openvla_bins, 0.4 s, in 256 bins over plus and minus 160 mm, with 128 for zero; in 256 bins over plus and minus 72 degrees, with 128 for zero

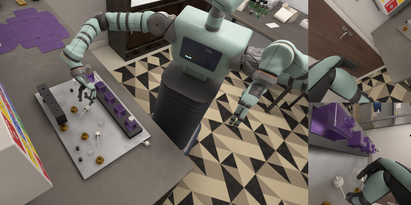R -306 -5 873, -29 92 26, 94 33 -11, 23, tips 13 15 104, 13 63 105, 5 36 62. L 269 31 635, -14 62 77, 49 -63 60, 81, tips 13 10 103, 18 -89 104, 3 -90 105. Base. Camera 784, 14 -62 -77

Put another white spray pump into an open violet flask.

127 129 131 133 130 128 70 128 128 128 128 128 128 128 128 128 128 128 128 128 128 128 255 128 128 128 128 128 128 128 128 128 128 128 128
